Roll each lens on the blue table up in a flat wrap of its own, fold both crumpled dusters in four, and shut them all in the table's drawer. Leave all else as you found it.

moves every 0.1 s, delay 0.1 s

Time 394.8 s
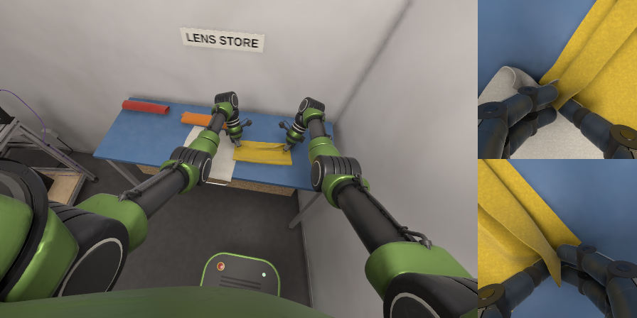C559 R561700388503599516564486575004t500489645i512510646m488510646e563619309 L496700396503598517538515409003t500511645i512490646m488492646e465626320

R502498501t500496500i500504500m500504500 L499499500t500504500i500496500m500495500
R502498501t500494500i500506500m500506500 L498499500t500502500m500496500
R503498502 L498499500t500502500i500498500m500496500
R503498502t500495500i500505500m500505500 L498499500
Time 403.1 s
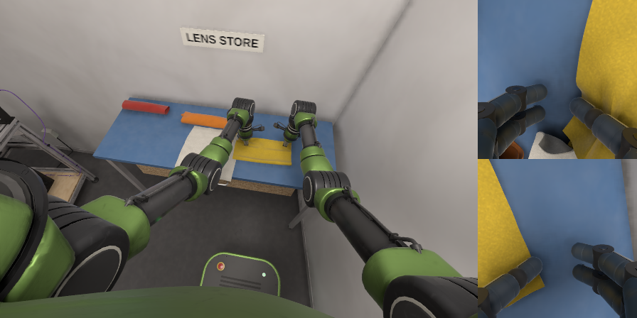C559 R559697402508586550534450580028t500477646i512522646m488522646e558628302 L509699406508587548501548412024t500522647i512482647m488481647e472629315

R498478483508487489500i500501500 L494472489512511506500t500499499
R496482473508485488500t500498500i500502500m500502500 L491475483514514507500i500496500m500497500
R495486466508484487500 L488480479514515509500t500496499i500497500
R495489464507484486500t500498500i500502500m500502500 L486485476513516510500t500500499i500497500m500497500
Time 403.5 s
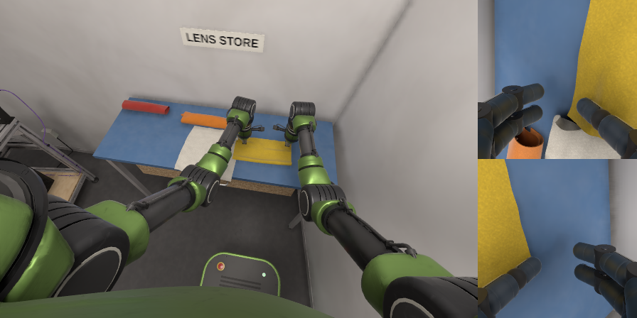C559 R559690398510581558519442579030t500476646i512523646m488524647e556635293 L508691404509582556490557418031t500526646i512478647m488479647e470635307

R495490464504484485500t500498500 L485488475510517512500
R495491466502483485500t500498500i500502500m500502500 L484490474507517513500t500503500i500497500m500497500
R495493467500483485500t500498500 L482492474506517514500t500502500
R495494468500483485500m500502500 L482494473505517515500m500497500
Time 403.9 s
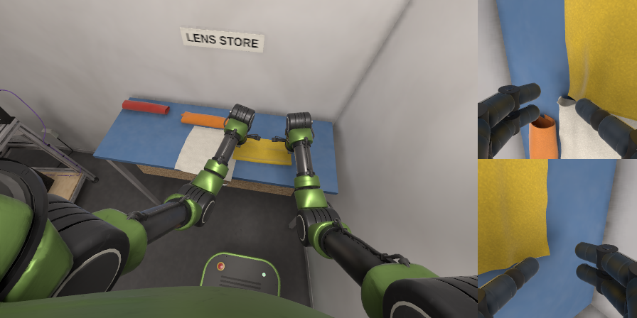C559 R558687388511576564496436577035t500473646i512525646m488525647e554644280 L504687397512576564469564429034t500526645i512475647m488476647e467643296

R495496473500486487500i500501500m500501500 L484496476504514513500t500501500
R497497478500489490500 L488497481503511510500
R498498486 L492498488
R499499493500497496500
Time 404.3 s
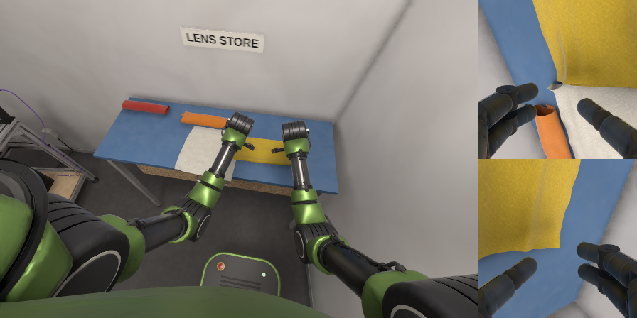C559 R556686380511575566474438574037t500472646i512527647m488527647e553648271 L499686390512575565450561439037t500528646i512474647m488473647e464648288

hold
hold
R500499499500500500500
hold
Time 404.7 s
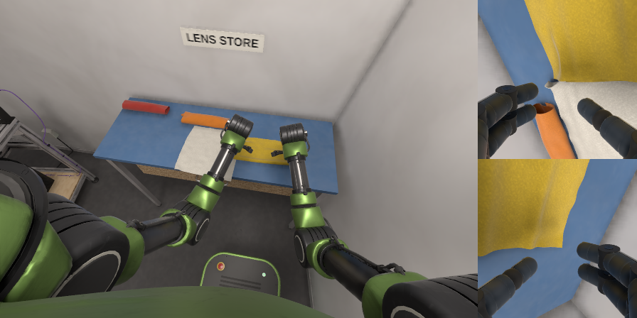C559 R556686378512574566470439574037t500472646i512527647m488527647e553649269 L498686389512574566447561441038t500528646i512474647m488473647e463648286

B500501500
B501507500
B503518500
B506532500
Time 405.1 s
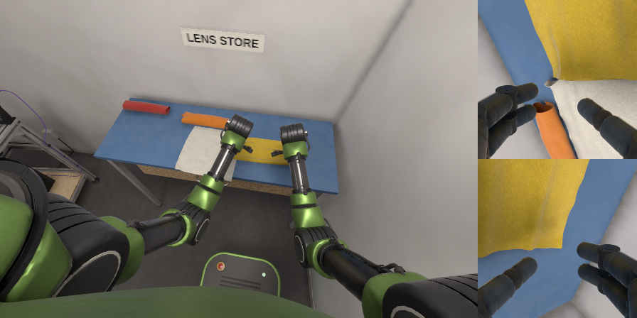C559 R555686378511574566470439574037t500472646i512527647m488527647e552649270 L497685389511574566447560441038t500528646i512474647m488473647e462648286

B509544500
B511554499
B512561499
B512565499
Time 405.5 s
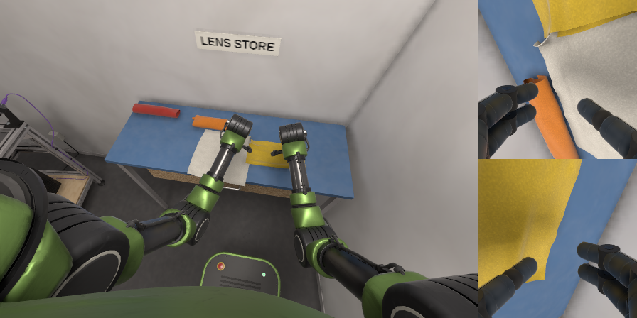C559 R555686378511574566470439574037t500472646i512527647m488527647e555649269 L497686389511574566447560441038t500528646i512474647m488473647e465648285

B512565500
B512563500
B511558500
B509550499
